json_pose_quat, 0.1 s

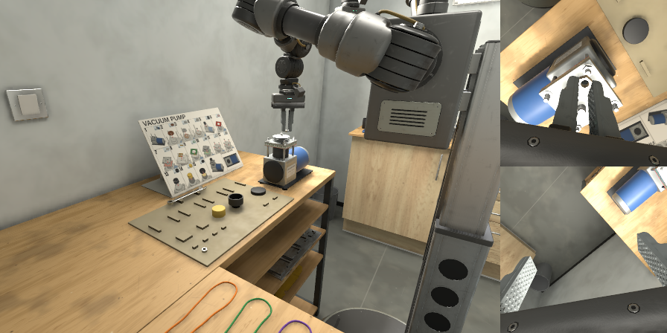R 338 -301 532, 0 0 -100, 53 85 0, 110. L 437 -14 235, 0 1 -100, 77 63 0, 12. Base. Camera -9 886 444, 53 -78 -34, -83 -56 0
{"right": {"position": [0.338, -0.301, 0.532], "rotation": [0.002, 0.275, 0.961, 0.002], "gripper": 0.110}, "left": {"position": [0.437, -0.014, 0.235], "rotation": [0.003, -0.428, -0.904, -0.002], "gripper": 0.012}, "base": [0.000, 0.000, 0.000]}

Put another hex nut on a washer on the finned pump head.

{"right": {"position": [0.338, -0.302, 0.532], "rotation": [0.001, 0.275, 0.961, 0.003]}, "left": {"position": [0.442, -0.073, 0.232], "rotation": [0.000, -0.352, -0.936, 0.000], "gripper": 0.008}}
